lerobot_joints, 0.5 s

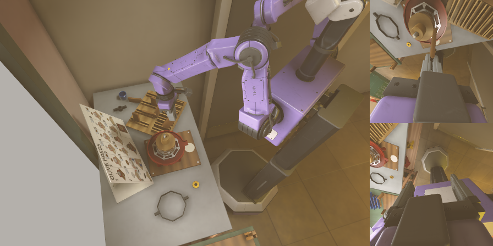R joints 156 14 78 107 4 -100 111, 259 40 432, 0 0 -100, 0 -100 0, 94. L joints 165 -2 -25 118 23 -72 24, 357 385 269, -24 0 -97, 50 -86 -12, 8. Torso joints 799. Base. Camera -37 732 1085, 35 -38 -86, -71 -70 2
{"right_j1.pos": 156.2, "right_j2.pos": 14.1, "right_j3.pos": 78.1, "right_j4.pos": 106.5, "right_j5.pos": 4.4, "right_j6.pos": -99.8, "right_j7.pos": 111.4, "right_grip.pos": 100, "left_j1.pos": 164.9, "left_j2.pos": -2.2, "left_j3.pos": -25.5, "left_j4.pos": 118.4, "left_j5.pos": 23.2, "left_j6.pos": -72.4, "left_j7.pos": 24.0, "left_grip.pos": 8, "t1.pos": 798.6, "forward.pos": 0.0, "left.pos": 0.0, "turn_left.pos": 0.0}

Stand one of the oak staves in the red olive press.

{"right_j1.pos": 156.2, "right_j2.pos": 14.0, "right_j3.pos": 78.1, "right_j4.pos": 106.5, "right_j5.pos": 4.4, "right_j6.pos": -99.8, "right_j7.pos": 111.4, "right_grip.pos": 100, "left_j1.pos": 163.1, "left_j2.pos": -1.4, "left_j3.pos": -19.3, "left_j4.pos": 120.5, "left_j5.pos": 16.4, "left_j6.pos": -76.1, "left_j7.pos": 13.6, "left_grip.pos": 0, "t1.pos": 798.6, "forward.pos": 0.0, "left.pos": 0.0, "turn_left.pos": 0.0}
